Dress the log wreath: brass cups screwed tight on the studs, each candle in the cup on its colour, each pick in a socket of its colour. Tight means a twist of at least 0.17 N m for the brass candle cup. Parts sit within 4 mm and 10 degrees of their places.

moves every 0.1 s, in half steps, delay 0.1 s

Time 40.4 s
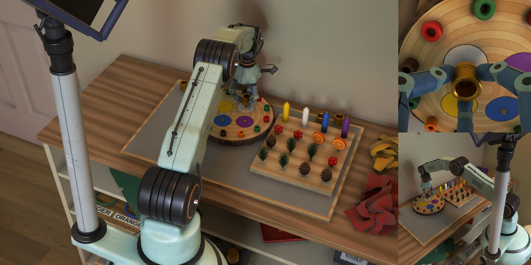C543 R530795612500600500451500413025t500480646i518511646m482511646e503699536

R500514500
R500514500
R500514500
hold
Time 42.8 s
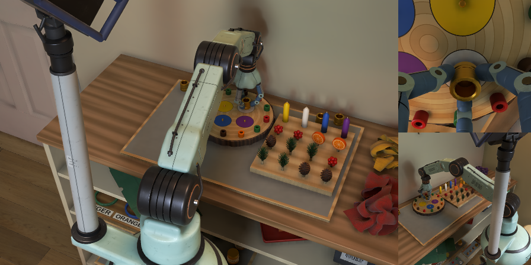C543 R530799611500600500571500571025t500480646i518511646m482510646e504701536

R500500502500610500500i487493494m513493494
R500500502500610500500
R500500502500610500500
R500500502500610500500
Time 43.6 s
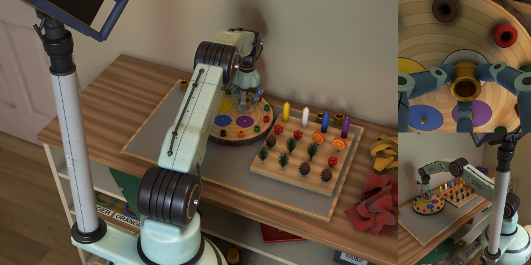C543 R530799612500600500563500422025t500480646i518511646m482511646e504702536

R502500500500606502500
R502500500500592502500
R502500500500572500500
R500500500500542500500
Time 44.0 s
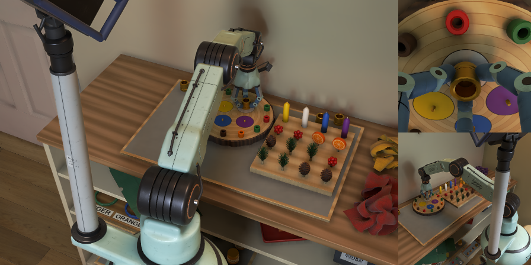C543 R530799612500600500495500400025t500480646i518511646m482511646e504702536

hold
hold
R500500500500498500500t500507497i490495495m509494495
R502500500500494500500t500502499i496498499m503498499
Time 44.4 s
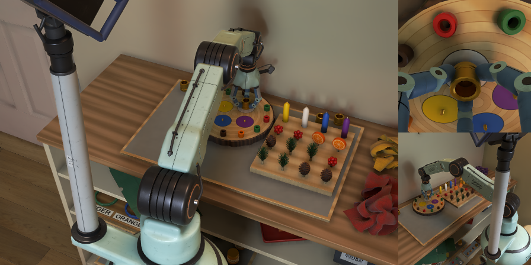C543 R530799612500600500483500401025t500480646i518511646m482511646e504702536

R502500500500480500500t500499500i501500500m499501500
R500500500500466498500t500497500i503501500m498502500
R500502500500460498500t500496500i504501500m497502500
R500502500500452500500i503501500
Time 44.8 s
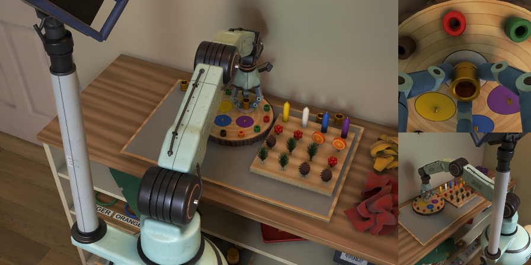C543 R530799612500600500502500400031t500478646i520512646m479512646e504702536

R500500500500428500500i501500500m499501500
R500500500500404500500t500498500
R500500500500392500500i501500500m499500500
R500500500500390498500
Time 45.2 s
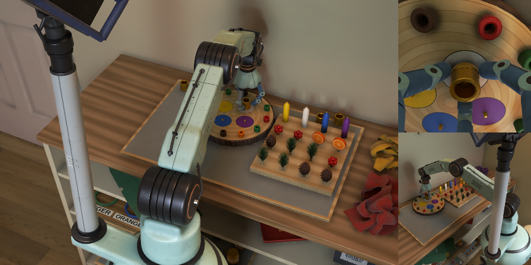C543 R530799612500600500558500418035t500475646i522513646m478513646e504702536

R500500500500390498500t500499500
R500500500500390500500
R500500500500390500500
R500500500500390500500
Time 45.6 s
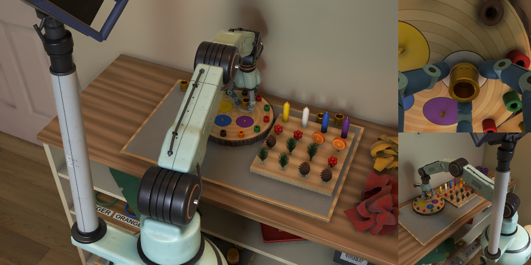C543 R530799612500600500599500488037t500473646i523513646m477513646e504702536

R500500500500390498500
R500500500500392498500
R500500500500390500500
R500500500500390500500
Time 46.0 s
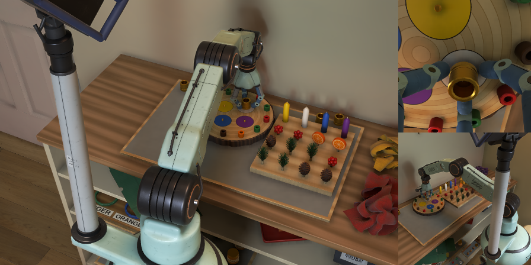C543 R530799612500600500575500566037t500473646i523513646m477513646e504702536

R500500500500390500500
R500500500500390498500
R500500500500390498500
R500500500500390500500
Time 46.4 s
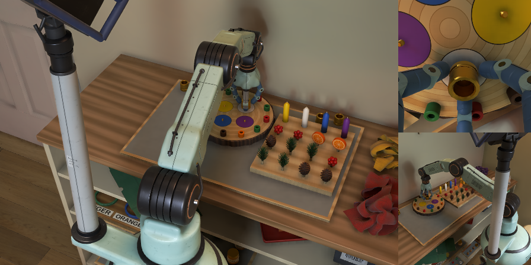C543 R530799612500600500512500599037t500473646i523513646m477513646e504702536

R500500500500390500500
R500500500500390498500
R500500500500390498500
R500500500500390498500
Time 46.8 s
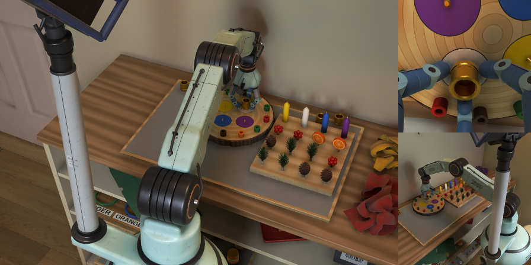C543 R530799612500600500427500568037t500473646i523513646m477513646e504702536

R500500500500392500500
R500500500500392500500
R500500500500388498500
R500500500500390498500
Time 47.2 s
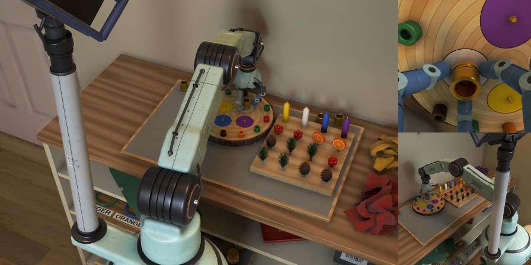C543 R530799612500600500400500491037t500473646i523513646m477513646e504702536

R500500500500390498500
R500500500500396500500
R500500500500416500500
R500500500500444500500
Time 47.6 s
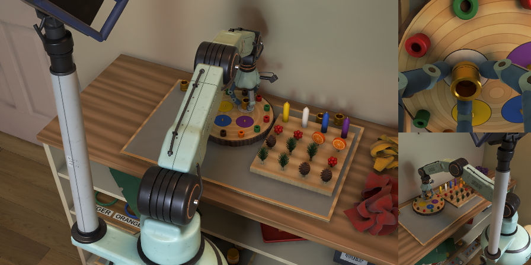C543 R530799612500600500436500423037t500473646i523513646m477513646e504702537

R500500500500472500500
hold
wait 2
Rt500505500i496498500m504498500
R500500500500506500500
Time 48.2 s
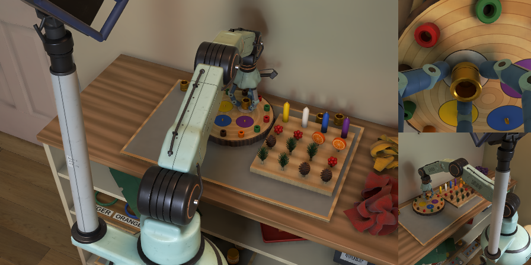C543 R530799612500600500452500412037t500473646i523513646m477513646e504702537

R500500500500516500500t500505500i496498500m504498500
R500500500500528500500t500505500i499499500m504498500
R500500500500540500500t500505500i500501500m500499500
R500500500500550500500t500501499i497499499m502498499
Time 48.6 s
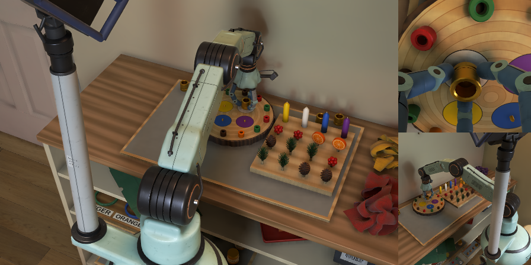C543 R530799612500600500442500419029t500479647i521511647m481512647e504702537

R500500498500574500500t500505497i491495496m508495496
R500500498500598500500t500506496i488494495m510494495
R500500498500608500500t500507497
R500500498500610502500t500508497i489494495m511494495
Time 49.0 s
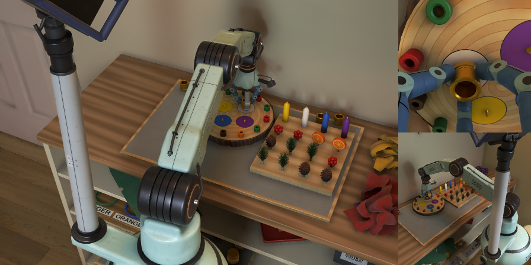C543 R530799612500600500412500452027t500480646i519511646m481511646e504702536

R500500498500610502500t500509496i488494494m513494494
R500500500500608500500t500510496i487493494
R500500500500610500500m513493494
R498500498500610502500
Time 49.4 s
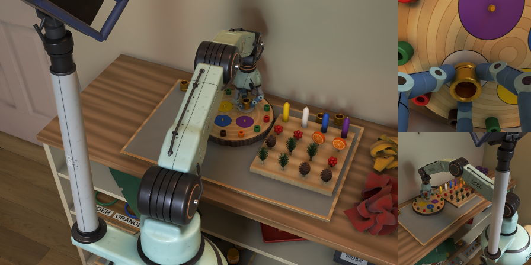C543 R530799611500600500409500542025t500480646i519510646m482511646e504701536

R498500500500612502500
R498500500500612502500
R498500500500610500500
R498500500500610500500
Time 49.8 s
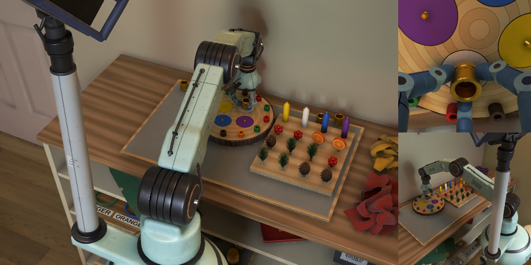C543 R530799611500600500471500596025t500480646i519510646m482510646e504701536

R498500500500610502500
R498500500500610502500
R498500502500612500500
R500500502500612500500
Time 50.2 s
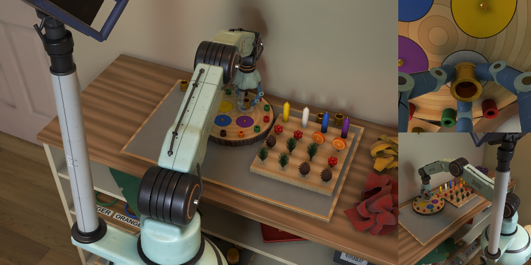C543 R530799611500600500541500591025t500481646i519510646m482511646e504701536

R500500502502610500500
R500500502502608500500
R500500502500610502500
R500500502500610502500
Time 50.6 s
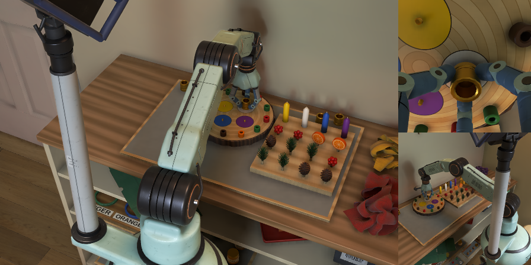C543 R530799611500600500598500519025t500481646i519510646m482511646e503701536

R500500502500610500500
R500500502500610500500
R502500502500608500500
R502500500500612500500
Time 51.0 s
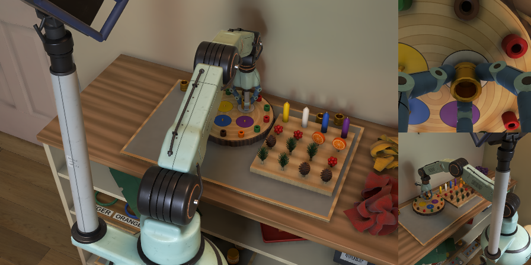C543 R530799612500600500586500449025t500481646i519510646m482511646e503702537

R502500500500612500500
R502500500500606502500
R502500500500584500500
R500500500500558500500
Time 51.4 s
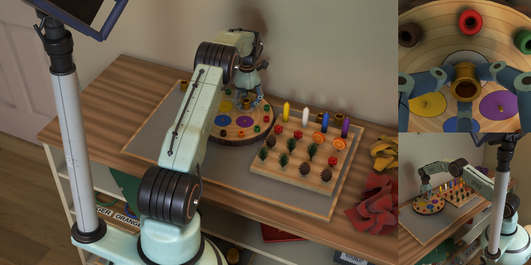C543 R530799612500600500511500401025t500481646i519510646m482511646e504702537

R500500500500532500500
hold
hold
Rt500507497i490495496m510495496
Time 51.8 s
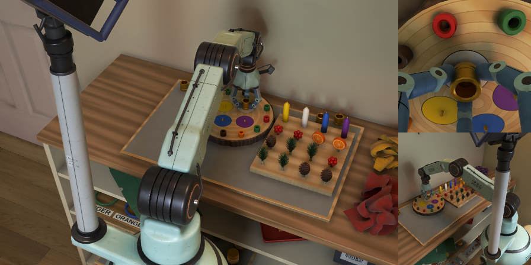C543 R530800612500600500483500401025t500481646i519510646m482511646e504702537

R500500500500494500500t500502499i497498499m504498499
R500500500500480500500t500499500i501500500m499501500
R500500500500468500500t500497500i503501500m497502500
R500500500500460500500t500496500i503502500m497502500
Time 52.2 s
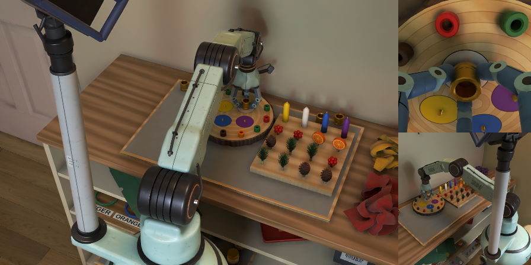C543 R530799612500600500490500401027t500479646i520511646m481511646e504702537

R500500500500450500500
R500500500500426500500t500497500i501501500
R500500500502402500500m499501500
R500500500502392498500t500498500i501500500
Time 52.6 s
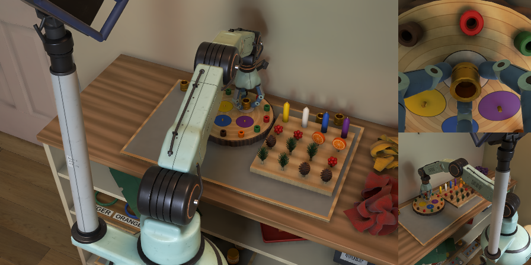C543 R530799612500600499530500405034t500475646i522513646m478513646e504702537

R500500500500390498500
R500500500500390500500m499500500
R500500500500390500500i500501500
R500500500500390498500
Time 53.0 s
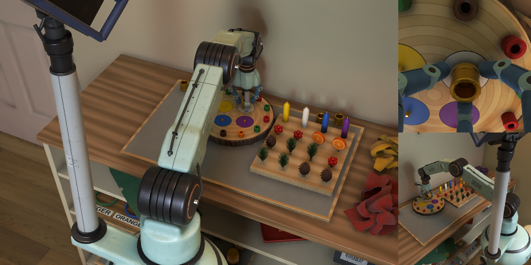C543 R530799612500600500591500458037t500474646i523513646m477513646e504702537

R500500500500390498500
R500500500500390500500
R502500500500390500500
R502502500500390500500
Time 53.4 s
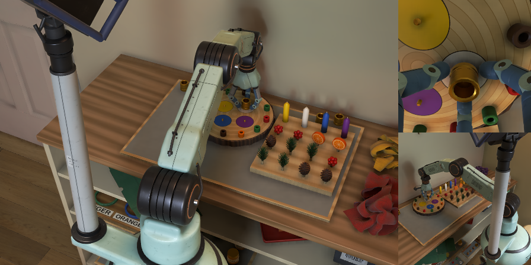C543 R530799612500600500596500530037t500474646i523514646m477513647e504702536

R500500500500390498500
R498500500500390498500
R498500500500390500500
R500500500500388500500
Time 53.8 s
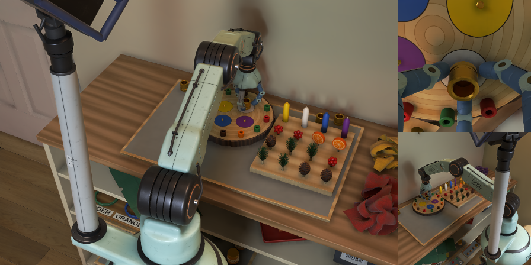C543 R530799612500600500533500594037t500474646i523514646m477513647e504702536

R502500500500390498500
R500500500500390498500
R500500500500390498500
R500500500500392498500
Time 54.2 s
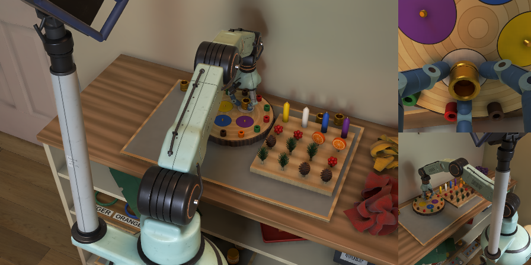C543 R530799612500600500451500587037t500474646i523514646m477513647e504702536

R500500500500390500500
R500500500498390500500
R500500500500390498500
R500500500500388498500
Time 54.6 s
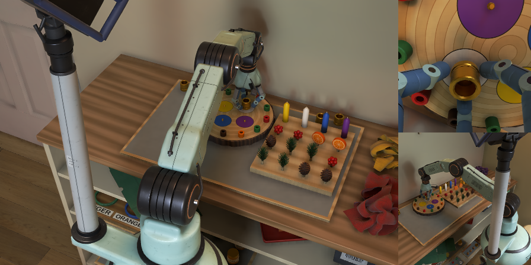C543 R530799612500600500406500533037t500474646i523514646m477513647e504702537

R500500500500390498500
R500500500500390500500
R500500500500396500500
R500500500500416500500
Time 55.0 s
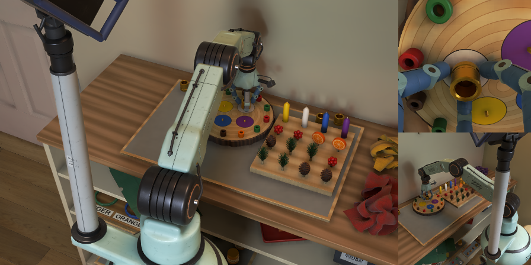C543 R530800612500600500412500452037t500474646i523514646m477513647e504702537

R500500500500444500500
R500500500500472500500
hold
hold
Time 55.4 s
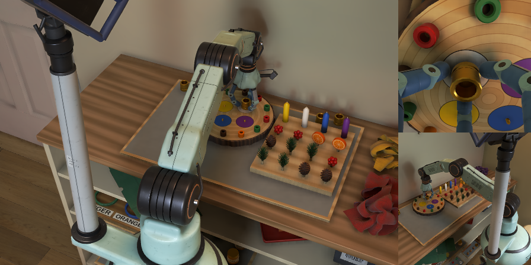C543 R530800612500600500452499413037t500474646i523514646m477513647e504702537

Rt500504500i496497500m504498500
hold
R500500500500504500500i496497500m504498500
R500500500500508500500t500504501i500499500m504498500
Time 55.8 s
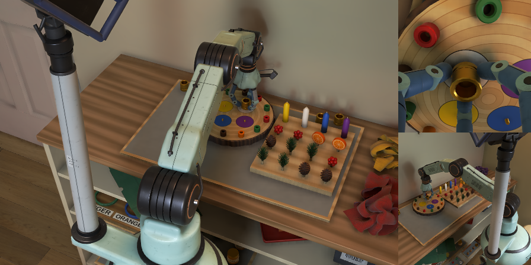C543 R530800612500600500451500413031t500477646i520512647m480512647e504702537

R500500500500520500500i500500499m504498500
R500500500500532500500t500504500i500501500m500500499
R500500500500540500500t500504498i493497497m506496497
R500502500500548500500t500511494i483491492m515490492
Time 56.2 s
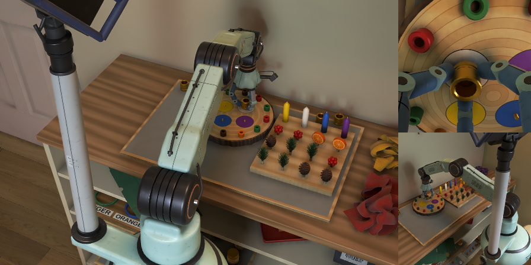C543 R530799612500600500436500423028t500479647i521512647m481512647e504702537

R500502498500572500500t500518490i475486486m523486486
R502500498500598500500t500514493i481489490m518489490
R502500500500608500500i481489490m518490490
R502500500500610502500t500516492i479488488m521488488
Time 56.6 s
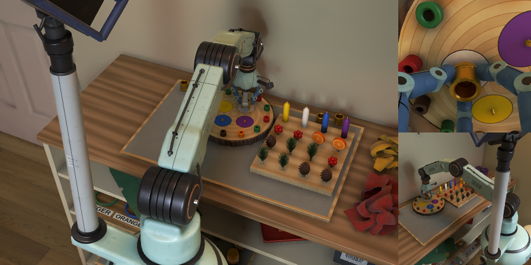C543 R530800612500600500404500473025t500481646i518511646m483510646e504702537

R500500498500610502500t500518491i477487486m523487486
R500500498500612500500t500519490i475486485m524486485
R500500500500610500500
R500500500500610502500
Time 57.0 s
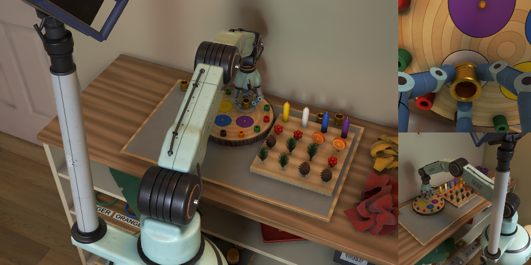C543 R530800611500600500416500554024t500481646i518510646m483510646e504702536

R500500498500610502500
R500500498500610500500
R498500500500610500500
R498500500500610502500
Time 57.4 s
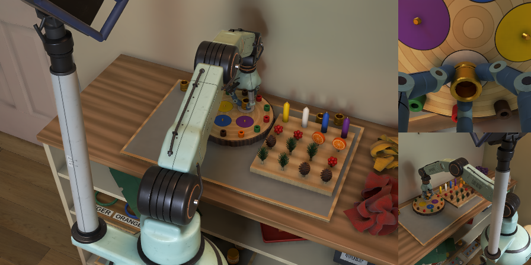C543 R530800611500600500473500596024t500481646i519510646m483510646e504701536

R498502500500610502500
R498502500500610502500
R498502500500610500500
R500502502500612500500
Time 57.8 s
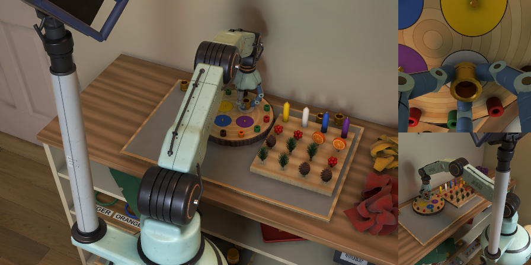C543 R530800611500600500552500585024t500481646i518511646m483510646e504702536

R500502502500610502500
R500502502500612502500
R500502502500610500500
R500502502500610500500
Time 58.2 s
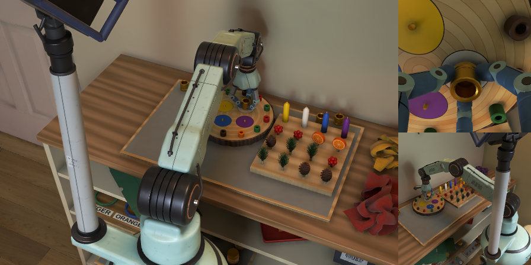C543 R530800611500600500599500517024t500481646i518510646m483510646e504702537

R500502502500610500500
R500502502502606500500
R502502502502584500500
R502502502500560500500i473490486m521482486
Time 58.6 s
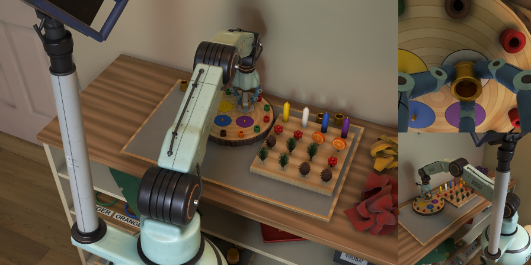C543 R530800611500600500576500435025t500481646i521507646m486514645e503702536

R502502502500532500500i472493486m519479486
Ri471496486m517476485
hold
Ri471498486m517474485
R500502500500502500500t500520490i469498485m519473483
R500502500500514500500t500521489i467498483m520472481
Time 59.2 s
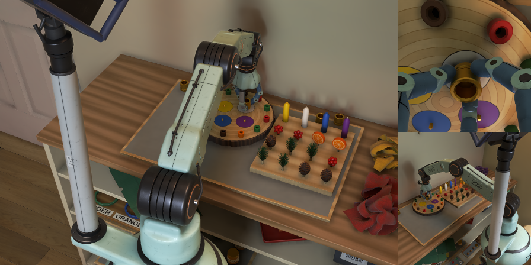C543 R530800612500600500561500421024t500481645i520504645m486516646e504702537

R500502500500524500500i466499483m520471481
R502502500500518500500
Ri465501482m520471481
hold
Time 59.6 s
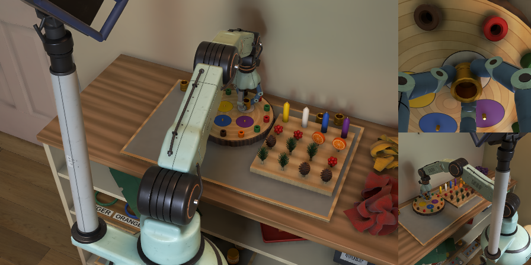C543 R530800612500600500553500415024t500482645i521503645m485514646e503702537

Rt501521489i465503483m519470481
Rt501516492i472500487m518477485
R500500498t500506498i491499497m506492497
Rt500499500i501500500m500501500
R500498500t500497500i502502500m497501500
R502494500t500496500i503504500m495502500
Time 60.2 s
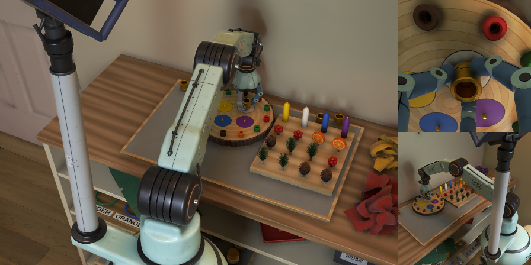C543 R530800612500600500552500415026t500480646i522503646m485515646e503702537

R500476500t500490500i507508500m489502500
R495456503500494500500t500490500i505510500m491501500
R473454518502462498500t500494501i503508501m493500501
R451464531505426497500i500505501m497499501
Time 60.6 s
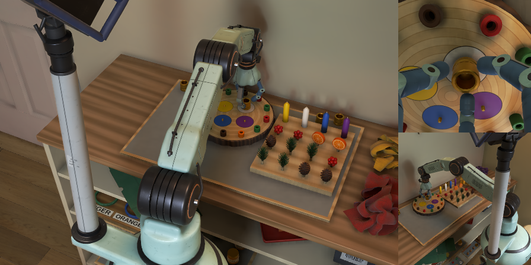C543 R530796612500600500552500415039t500473646i526508646m478517646e503699536

R441480537507410497500
R443492538507406495500i499501500m500499500
R446500534505406493500i499501500
R448500532505408493500
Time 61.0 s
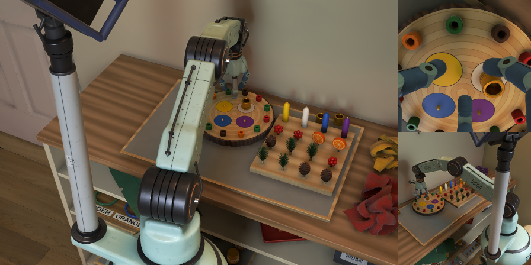C543 R518790619501600505593501464046t500469647i528515647m473516647e497698537

R451500531506408491500
R453500531507406491500
R453500531506406489500
R453502529506408489500
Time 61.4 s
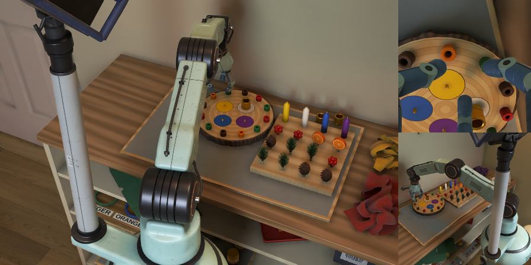C543 R507790627502599511594494533046t500469647i527516646m473516647e491699539

R453502531506406487500
R455500531506408485500
R453500529506408485500
R451502531507406483500
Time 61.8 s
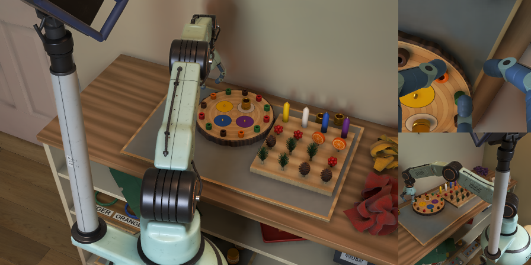C543 R498790633503599516556486581046t500469647i527516646m473516647e486702541

R450502535507408483500
R446504534505410481500
R441510537505410481500
R441516539507414481500
